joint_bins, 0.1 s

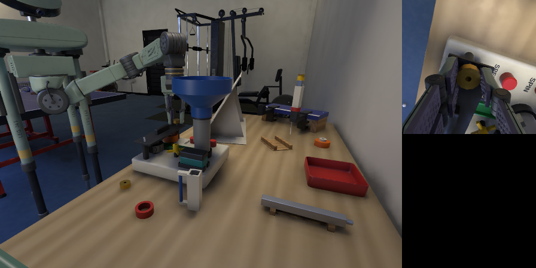R joints -71 112 84 81 69 98 40, 720 257 124, 0 0 -100, 79 61 0, 25. Torso joints 544. Base. Camera 1266 -189 313, -65 68 -34, 72 69 0

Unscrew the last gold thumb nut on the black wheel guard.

128 128 128 128 129 128 132 76 128 128 128 128
